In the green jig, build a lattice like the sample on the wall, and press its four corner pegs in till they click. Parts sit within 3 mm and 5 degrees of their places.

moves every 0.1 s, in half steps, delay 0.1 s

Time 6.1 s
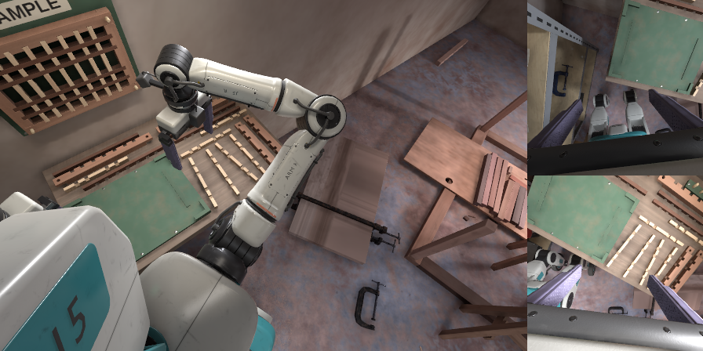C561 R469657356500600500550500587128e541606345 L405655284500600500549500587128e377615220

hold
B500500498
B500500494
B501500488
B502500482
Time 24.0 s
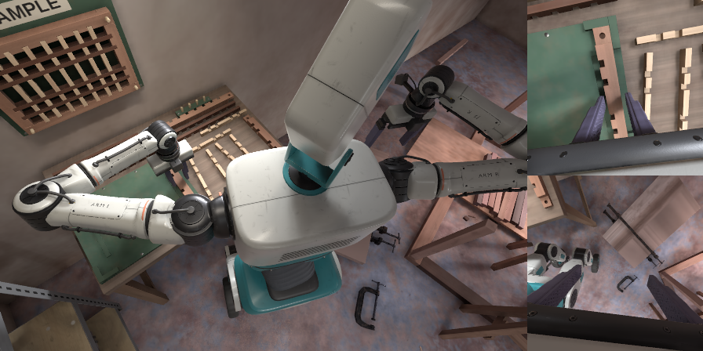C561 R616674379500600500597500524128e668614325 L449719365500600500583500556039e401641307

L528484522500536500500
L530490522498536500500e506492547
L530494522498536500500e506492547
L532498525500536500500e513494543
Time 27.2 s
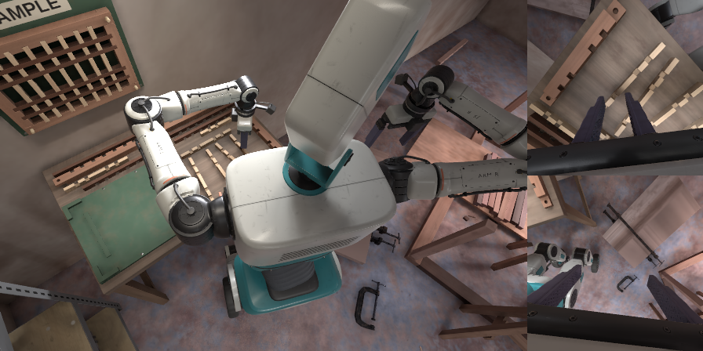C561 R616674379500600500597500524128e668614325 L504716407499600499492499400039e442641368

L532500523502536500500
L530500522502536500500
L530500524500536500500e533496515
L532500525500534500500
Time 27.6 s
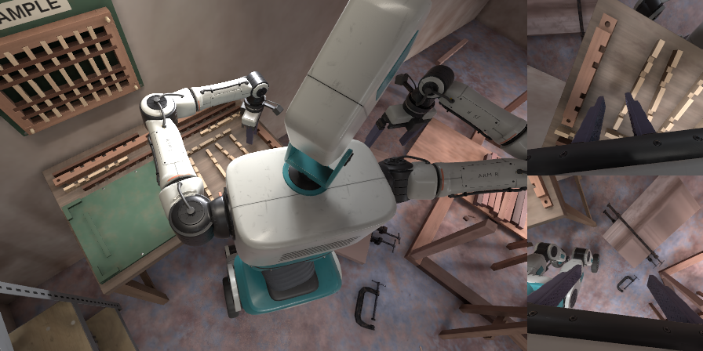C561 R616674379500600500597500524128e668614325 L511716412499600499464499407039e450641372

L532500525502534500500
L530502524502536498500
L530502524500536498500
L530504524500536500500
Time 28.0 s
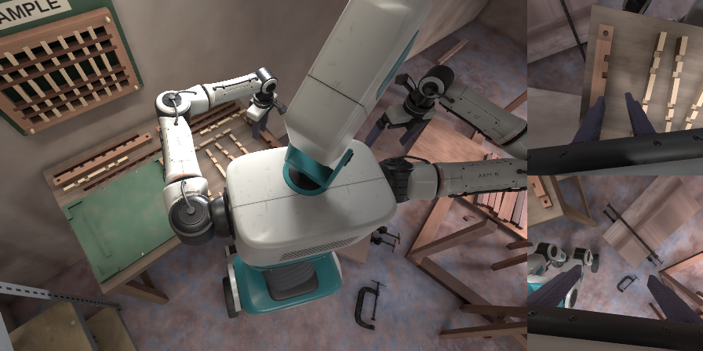C561 R616674379500600500597500524128e668614325 L519717418500600499440499420039e458642375

L532508525502536500500
L526516520502530500500
L517524513502520500500
L508522507502510500500
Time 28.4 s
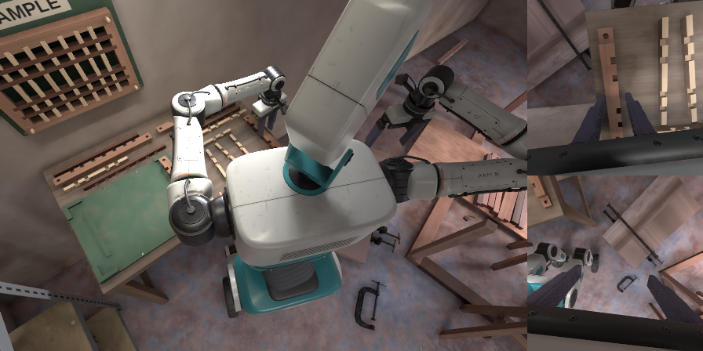C561 R616674379500600500597500524128e668614325 L524720422499600500424499436039e466644376

L502512502
hold
hold
hold
L500508500
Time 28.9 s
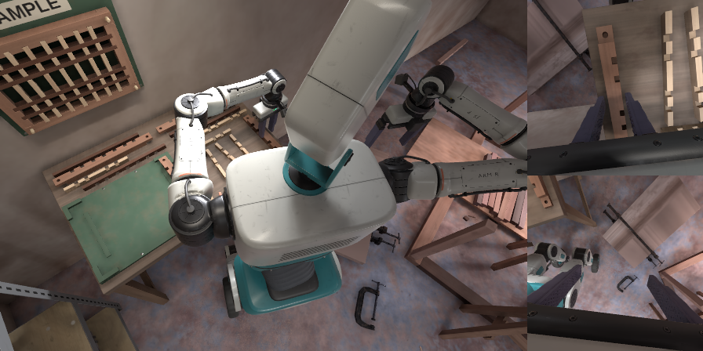C561 R616674379500600500597500524128e668614325 L524722422499600500423499437039e466645376

L500518498498500498500
L502530498e500510498
L500536500
L500524500
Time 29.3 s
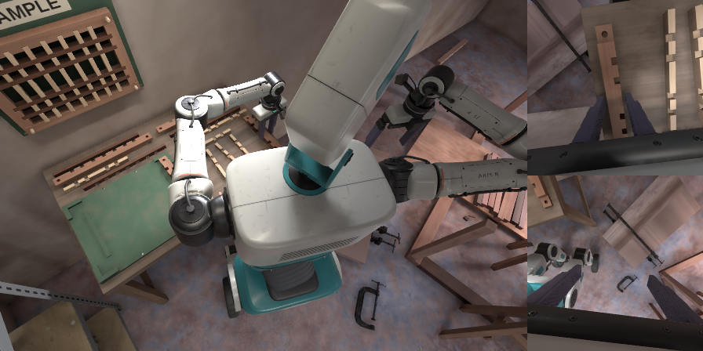C561 R616674379500600500597500524128e668614325 L525727422500600499423500437039e467648376

hold
hold
L500500500500500500461
L500500500
hold
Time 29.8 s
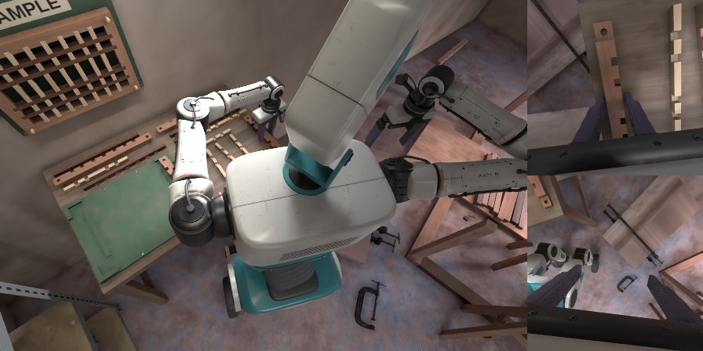C561 R616674379500600500597500524128e668614325 L525729422500600499423500437039e467648376

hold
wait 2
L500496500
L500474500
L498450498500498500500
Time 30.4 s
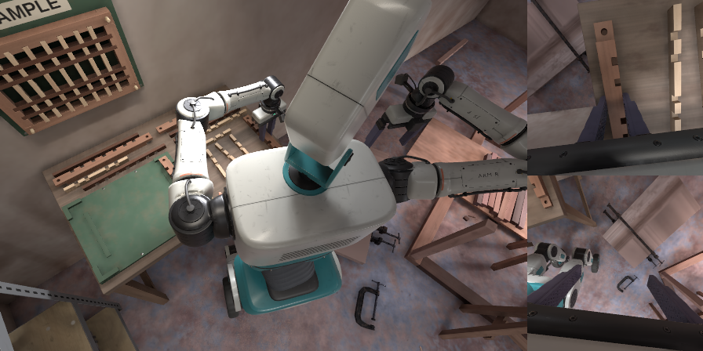C561 R616674379500600500597500524128e668614325 L525728422500600499423499437029e467647376

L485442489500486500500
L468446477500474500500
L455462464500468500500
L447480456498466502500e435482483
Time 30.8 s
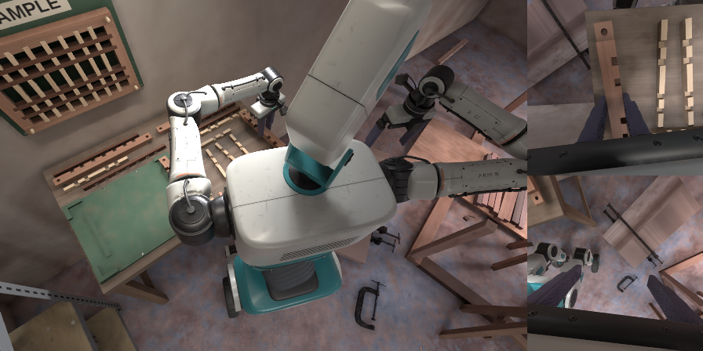C561 R616674379500600500597500524128e668614325 L520716419500600500432500427031e457641374

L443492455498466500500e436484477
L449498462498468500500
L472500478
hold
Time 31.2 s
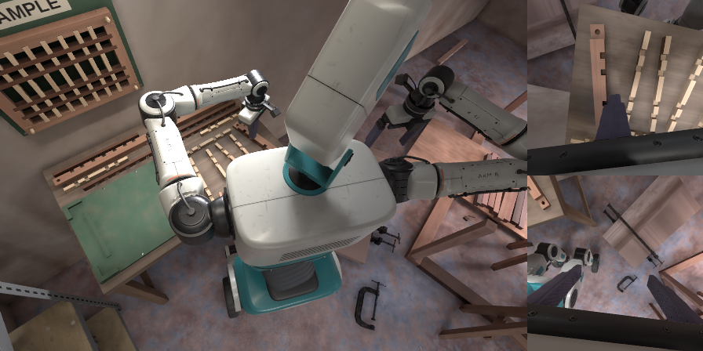C561 R616674379500600500597500524128e668614325 L508714410500600500452500412000e445639370

hold
L517500511500506500540
L532502521500514500500
L544514530500522500500
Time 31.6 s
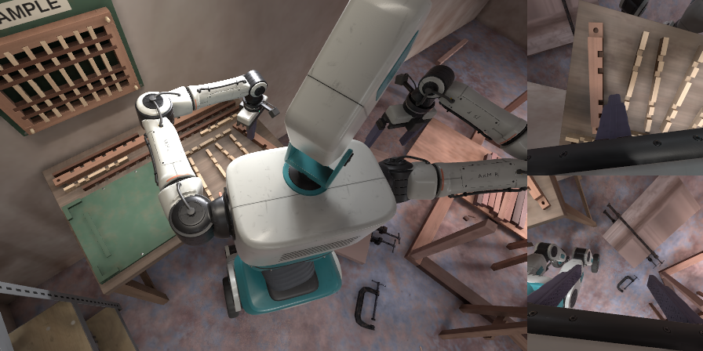C561 R616674379500600500597500524128e668614325 L511714411500600500449500414000e449640372

L546526532500524500500
L528534520500516500500
L509532507
L502520500502502500500
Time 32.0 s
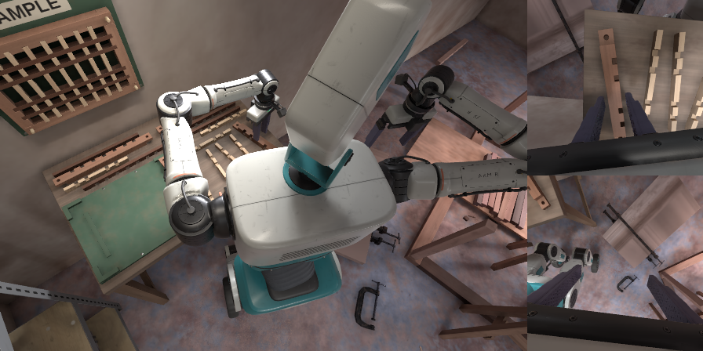C561 R616674379500600500597500524128e668614325 L518720416500600499437499422040e457644374

hold
hold
hold
hold
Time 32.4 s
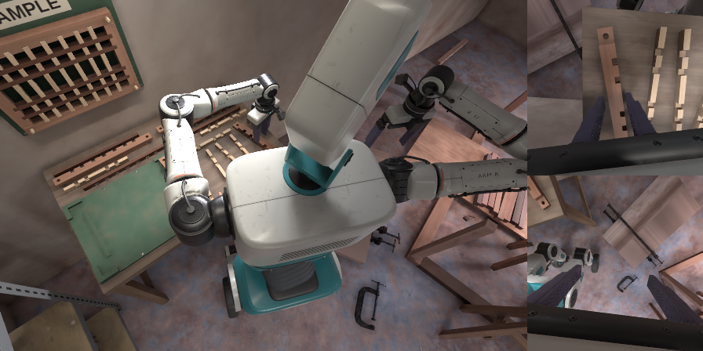C561 R616674379500600500597500524128e668614325 L519722416500600500437500422040e457644374

hold
L500508500
L500518500
L500532500
L498538500
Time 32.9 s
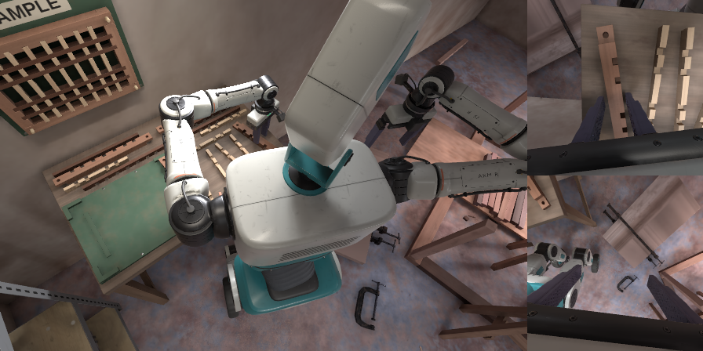C561 R616674379500600500597500524128e668614325 L519725416500600500437500422040e458647374

L500526500
hold
hold
L498498500500500500460
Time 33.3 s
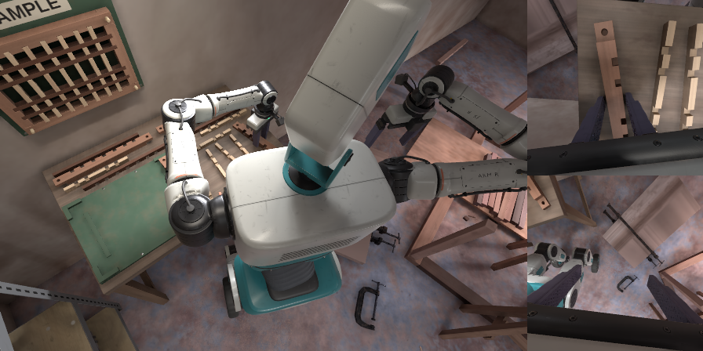C561 R616674379500600500597500524128e668614325 L519729416500600500437500422040e458648374

hold
L500500500
hold
hold
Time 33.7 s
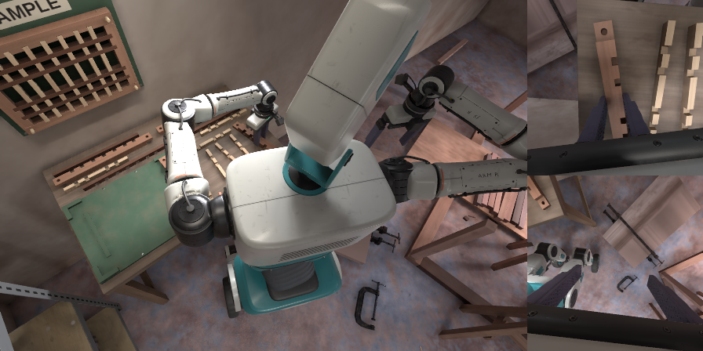C561 R616674379500600500597500524128e668614325 L518729416500600500437500422029e458648374

hold
L500496498
L500474498e494480500
L498448500500498498500e490468499
L483440489500486500500e474464494
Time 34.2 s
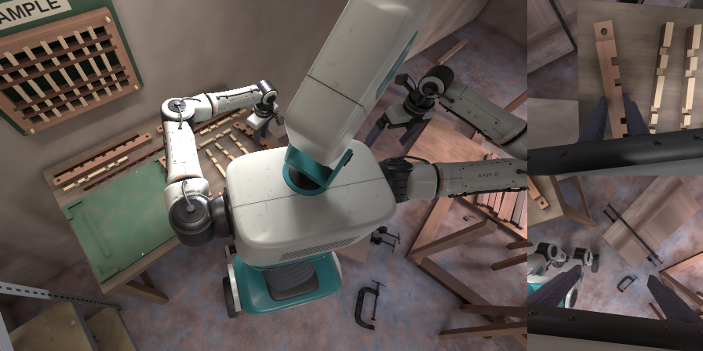C561 R616674379500600500597500524128e668614325 L518725416500600500437500422029e457645374

L466446473500474500500
L451464462498468500500
L445480458498464500500
L439492455498462500500
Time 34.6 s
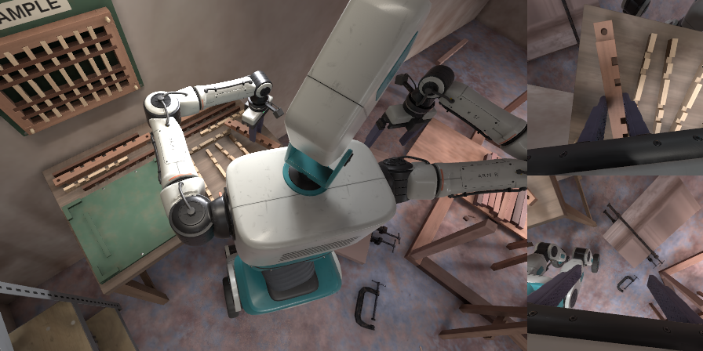C561 R616674379500600500597500524128e668614325 L510715410500600500454500411029e444640369

L438496453498462500500
L440498451498464500500e437492459
L439500453498464502500e441488457
L439500453498464502500
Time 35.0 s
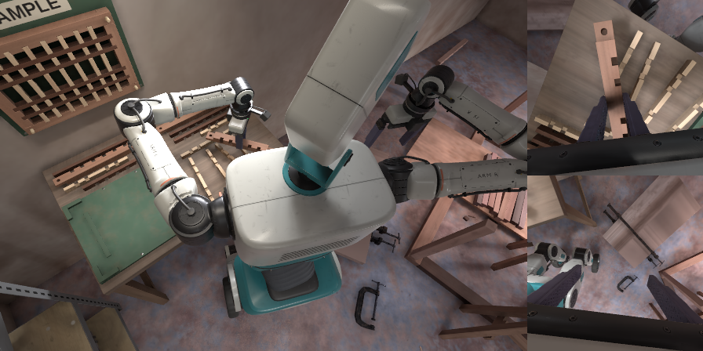C561 R616674379500600500597500524128e668614325 L496714399501600501482501402029e430638360

L439500453498464500500
L438500453498462500500
L439500453498462502500
L439500453498464502500
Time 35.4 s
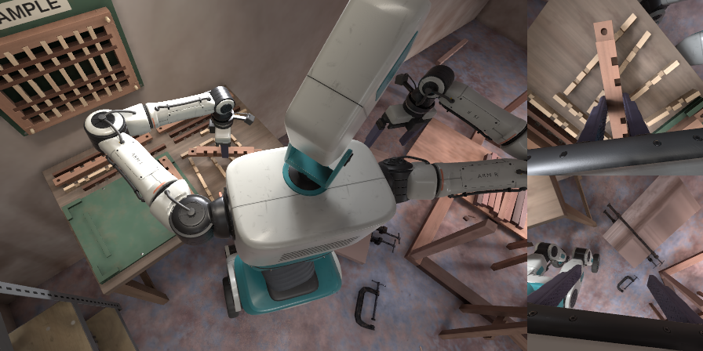C561 R616674379500600500597500524128e668614325 L482714389501600500511500401029e417639348

L439500453500464500500
L438500451500464500500
L438500451498464500500e462496425
L439500453498464502500
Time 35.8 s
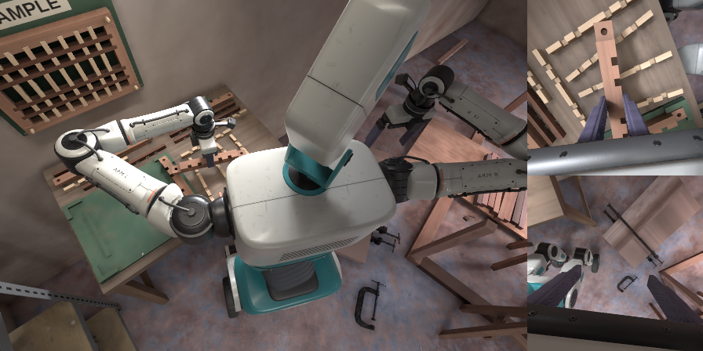C561 R616674379500600500597500524128e668614325 L469714378501600500539500408029e407639331

L439498455498464502500
L439500453500464500500
L439500453500462500500
L439500453498462502500
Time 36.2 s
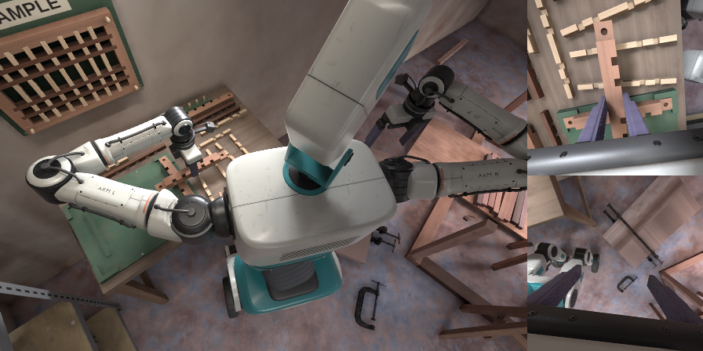C561 R616674379500600500597500524128e668614325 L455714368501600501563500422029e401640312

L439498453498464502500
L439498453500464500500
L438500453500464500500
L438500453498464500500
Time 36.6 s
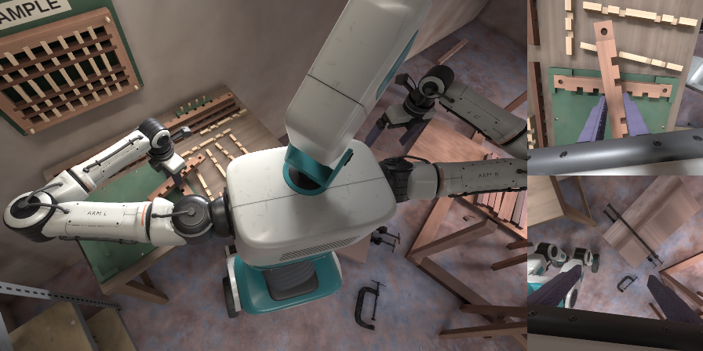C561 R616674379500600500597500524128e668614325 L441714357501600500583500444029e401641291

L439500453498464502500
L439500453500462502500
L439498453500462502500e526508424
L438498453500464500500e528512430
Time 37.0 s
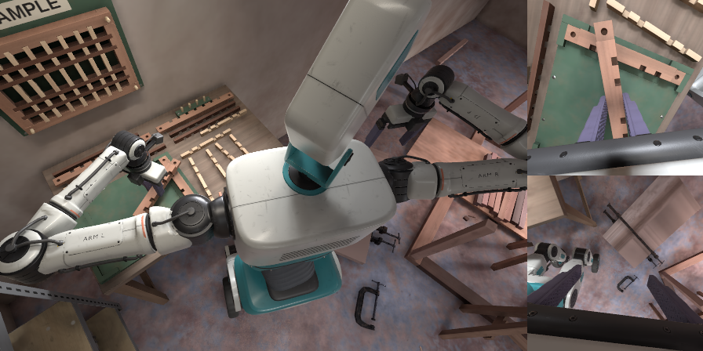C561 R616674379500600500597500524128e668614325 L428714347500600500595500470029e405642273

L438500453500464500500e529510436
L439500453498464502500
L439498453498464502500
L439500453500462500500
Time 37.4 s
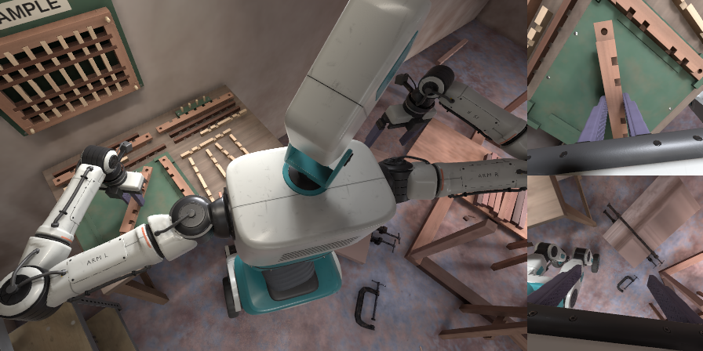C561 R616674379500600500597500524128e668614325 L414714336500600500600500498029e411643260

L438500453500462500500
L438498451500464502500e527508464
L440500451498464502500e522508470
L439502453500464502500e520504475
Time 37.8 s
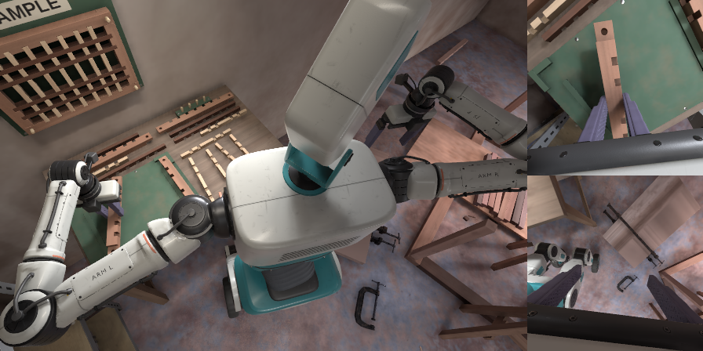C561 R616674379500600500597500524128e668614325 L400714325500600500596500527029e417644251

L439504455500464500500e515506483
L441510455500462500500
L445522458498464502500
L460532469498474502500
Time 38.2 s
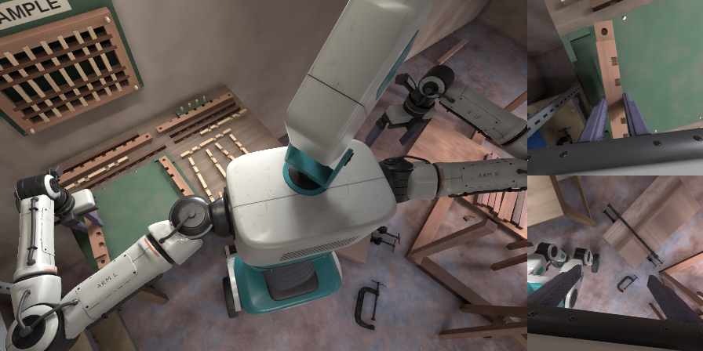C561 R616674379500600500597500524128e668614325 L387716315501600500585499553029e420645248

L479536484500484502500
L491522493500492502500
L498506498
hold
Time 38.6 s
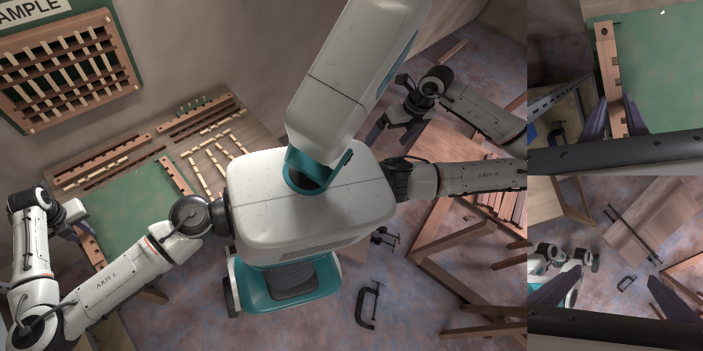C561 R616674379500600500597500524128e668614325 L382722312500600500578500562029e420645248

hold
L502502500500500498500
L502508502
L502510502
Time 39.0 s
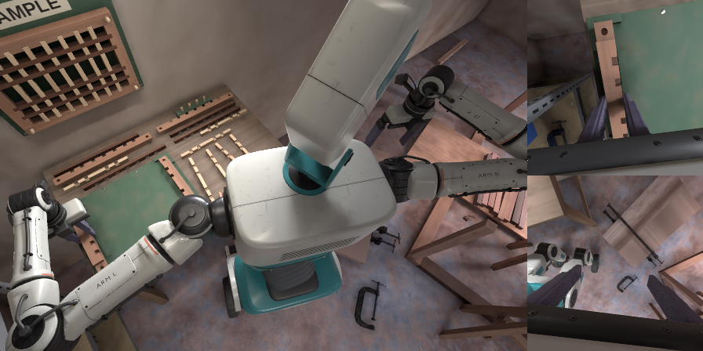C561 R616674379500600500597500524128e668614325 L382723312501600500578500562029e420645248

L500512500
L500514500502500500500
L500516500
L500510500
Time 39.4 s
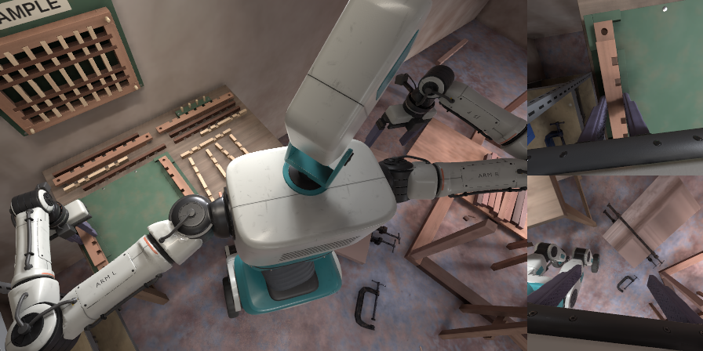C561 R616674379500600500597500524128e668614325 L383726312501600500578499562029e420645248

hold
hold
L500504500500500500510
L500504500500500500508
hold
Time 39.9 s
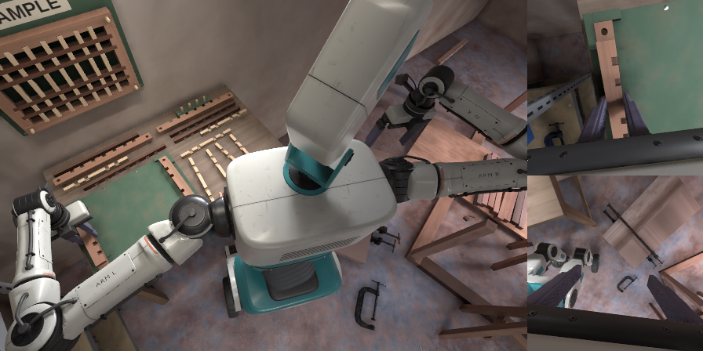C561 R616674379500600500597500524128e668614325 L383726312500600500578500562029e420645248

hold
L500496500
L500476500e502504498
L500456504500496498500e500502500
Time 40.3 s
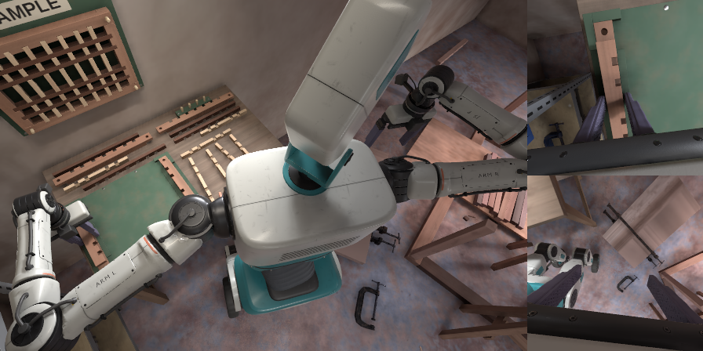C561 R616674379500600500597500524128e668614325 L383725312500600500578500562037e420645248

L500456522498484496500e487502515
L501468540496472494500
L500480554497468492500
L501490558497466492500
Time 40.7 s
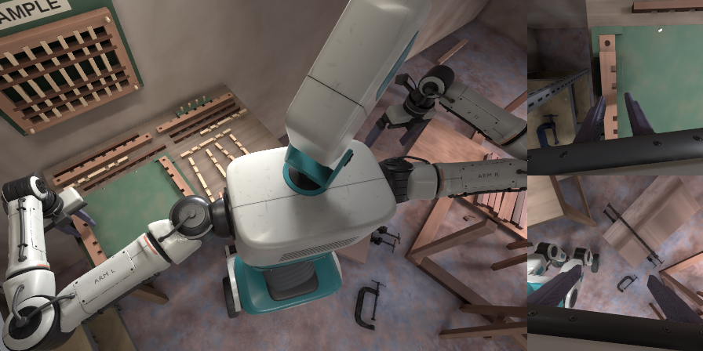C561 R616674379500600500597500524128e668614325 L383717320505600499566498575037e415645255

L501496558499464492500
L499498560499464492500
L499498560499466492500
L501500560501466492500
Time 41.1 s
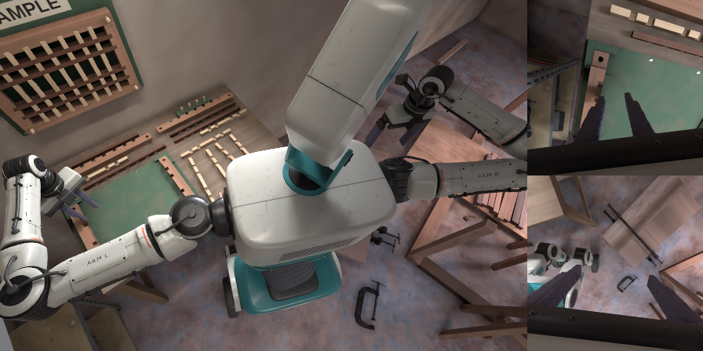C561 R616674379500600500597500524128e668614325 L383716333512599499543496590037e408643267

L501500560501466492500
L499500560501466492500
L499500562503466492500
L499500562503466492500
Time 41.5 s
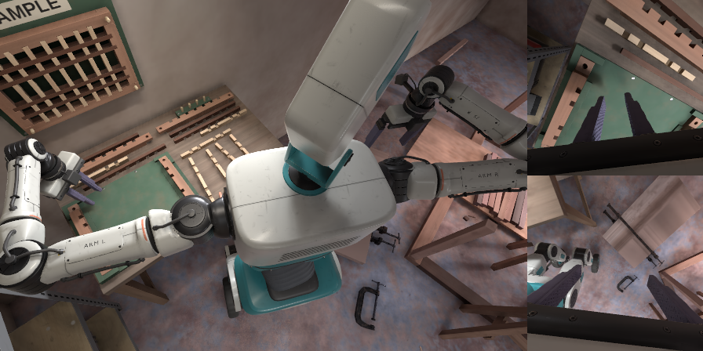C561 R616674379500600500597500524128e668614325 L383716347518598504516493598037e404642277

L499500562503466492500
L499500562505464492500
L499500562504464494500
L497498562504466494500
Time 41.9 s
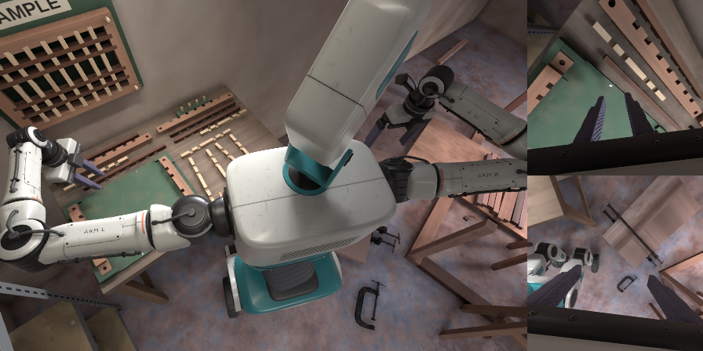C561 R616674379500600500597500524128e668614325 L383716361522597511488491599037e401641287

L497498562507466492500
L499500562506466494500
L497500564506466494500
L497500564506466494500
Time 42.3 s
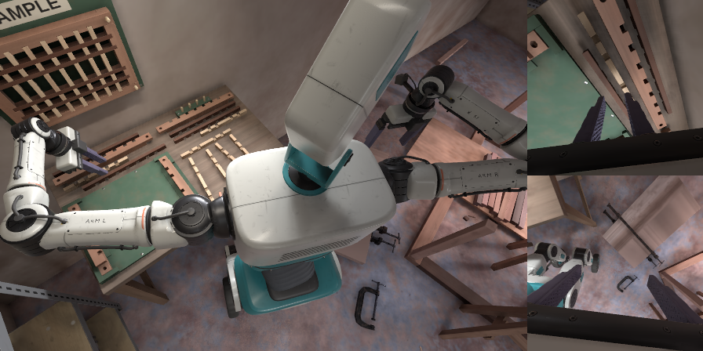C561 R616674379500600500597500524128e668614325 L382716375523595521462489592037e401641295

L497502562506464494500e498494528
Re498494500 L495504560508466497500e500492526
L494514546506476498500
L496522530504484498500
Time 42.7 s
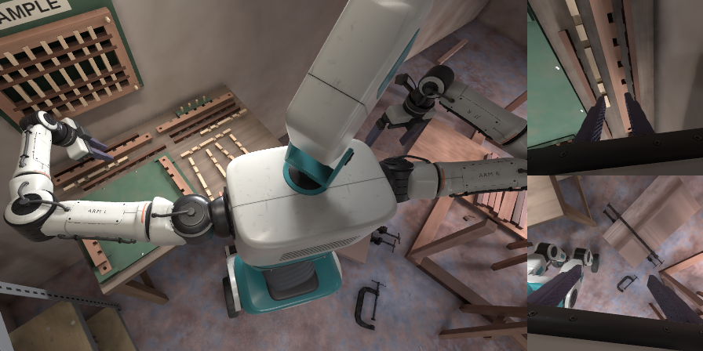C561 R616674379500600500597500524128e668614325 L382718388520593530441487580037e400640301

L499516514
L500504504
hold
hold
L498508500
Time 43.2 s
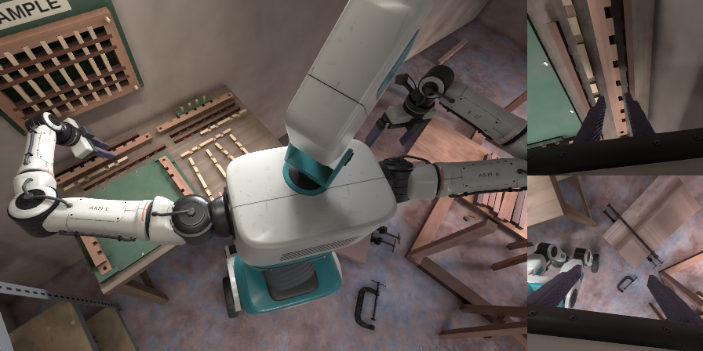C561 R616674379500600500597500524128e668614325 L381720390519593531438486578037e400641302

L498520502
L496538504
L496548504
L498532504
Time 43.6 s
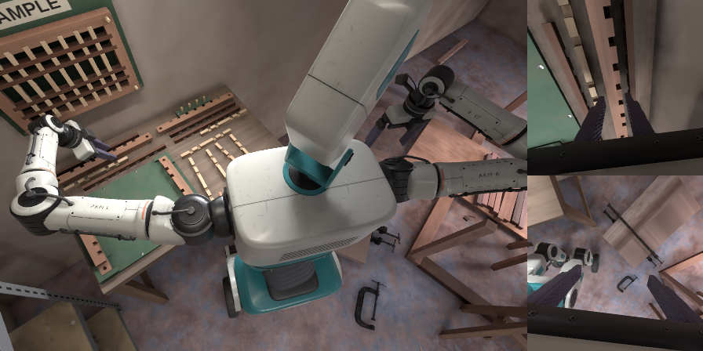C561 R616674379500600500597500524128e668614325 L381726390519593531439486578037e401643305

hold
hold
L498500500500500500463
hold
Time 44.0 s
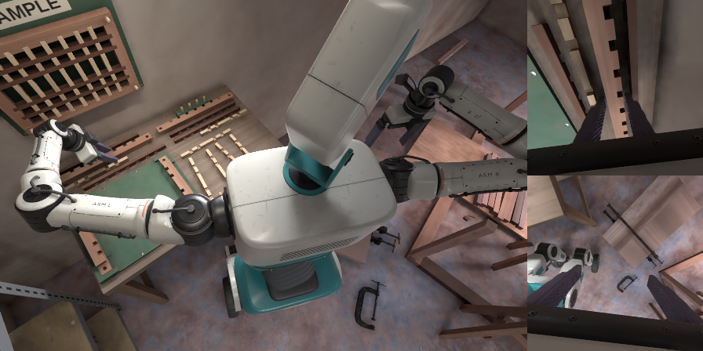C561 R616674379500600500597500524128e668614325 L380728391519593532439486578037e401643306

L500500500
hold
hold
hold
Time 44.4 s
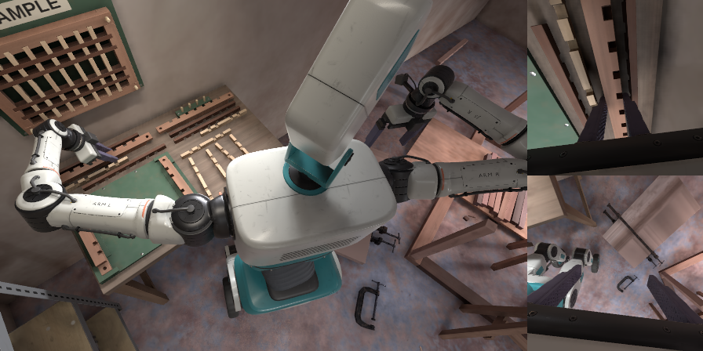C561 R616674379500600500597500524128e668614325 L380728391519593531439487578030e401643306

L500496500
L502476498
L507452492
L522440474
L538438453498500498500
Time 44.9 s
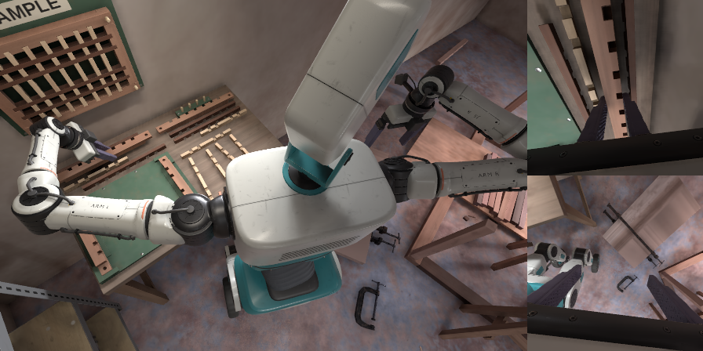C561 R616674379500600500597500524128e668614325 L382721389519593532439486578030e400641300

L551456436496500496500
L562480423496500496500
L565492419496500496500
L567498419494502496500e525512418
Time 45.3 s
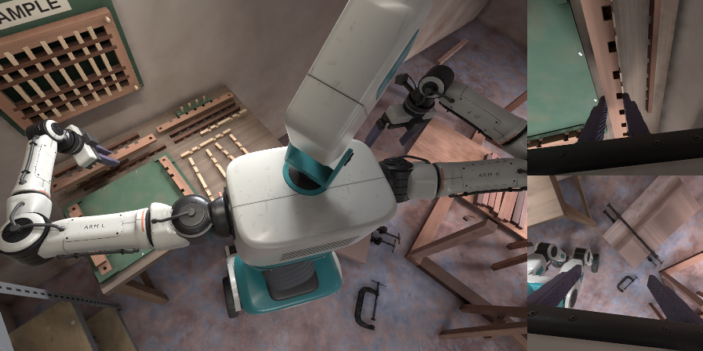C561 R616674379500600500597500524128e668614325 L393714374520593530438488577030e403641280

L567500419494502496500e528518422
L567500417496500496500
L567500417496500494500
L567500417494502494500
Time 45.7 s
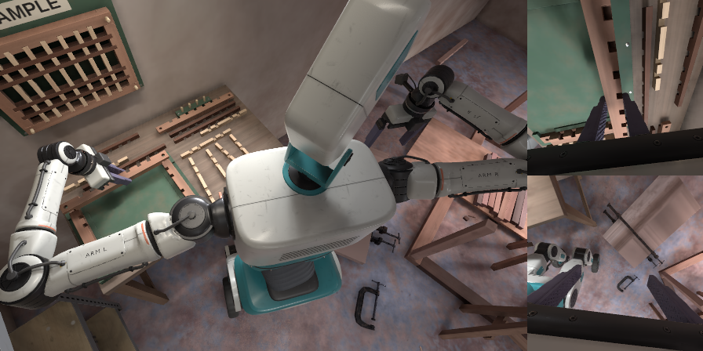C561 R616674379500600500597500524128e668614325 L408713356522594528438492578030e410644262

L567500419494502496500
L567500419496500496500e556508428
L567502417494500496500e562510429
L567502417494500496500
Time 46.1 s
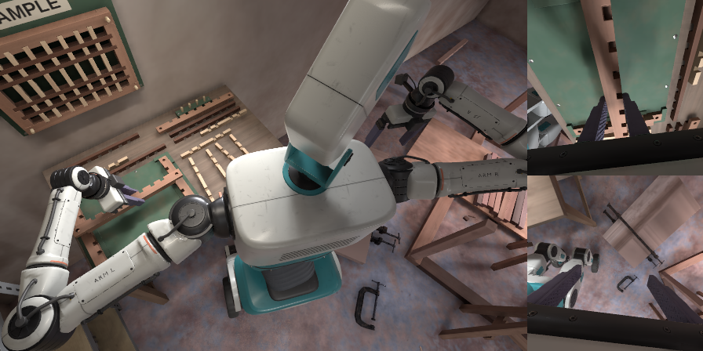C561 R616674379500600500597500524128e668614325 L422713338524594525437495578030e423646245

L565504419494502496500
L560508426496502496500e575492444
L544516445e559496463
L527520468498500498500e536498479
